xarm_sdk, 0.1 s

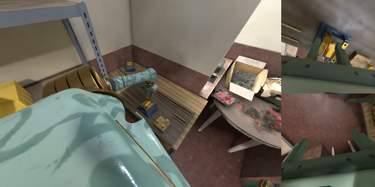R 371 -187 1086, 0 -1 -100, 0 100 -1, 110. L 380 485 950, 0 0 -100, 47 -88 0, 37. Base. Head 60 48. Camera 63 68 1547, 34 58 -74, 86 -51 0
right.set_servo_cartesian([370.8, -187.3, 1086.2, -179.7, 0.2, -179.9])
right.set_gripper_position(850)
left.set_servo_cartesian([380.2, 484.6, 950.0, 180.0, 0.3, 28.1])
left.set_gripper_position(287)
base.move(0.0, 0.0, 0.0)
head.move(59.6, 47.8)

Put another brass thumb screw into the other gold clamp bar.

right.set_servo_cartesian([370.8, -187.4, 1086.2, -179.7, 0.2, -179.9])
left.set_servo_cartesian([377.5, 475.9, 950.9, 180.0, 0.3, 33.7])
base.move(-0.1, -0.2, 0.0)
head.move(59.5, 47.8)
